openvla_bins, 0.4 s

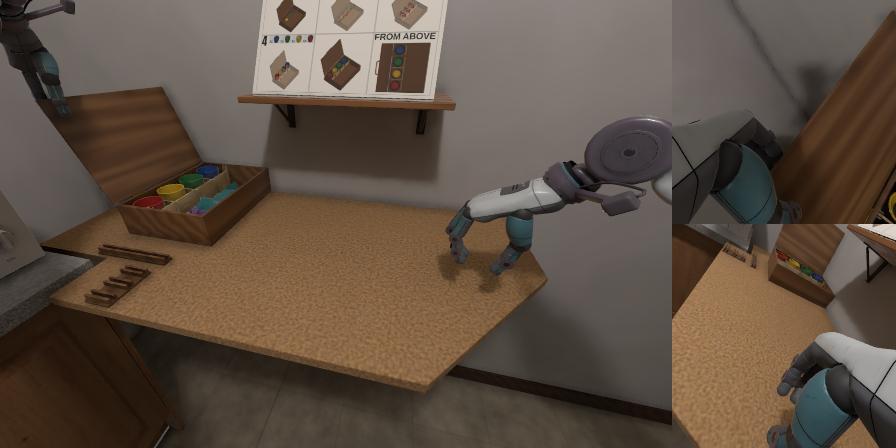R 269 66 502, 0 85 53, -80 -32 51, 40, tips 21 28 153, 30 88 155, 6 88 154. L -662 -274 643, 11 89 44, 78 20 -60, 40, tips 22 -28 153, 30 -87 155, 6 -89 154. Base. Head 10 32. Camera 1325, 0 -85 -52

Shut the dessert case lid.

128 128 128 128 128 128 85 128 128 128 128 128 128 128 128 128 134 128 123 130 126 130 66 128 126 128 128 130 128 128 130 128 128 128 128 128 128
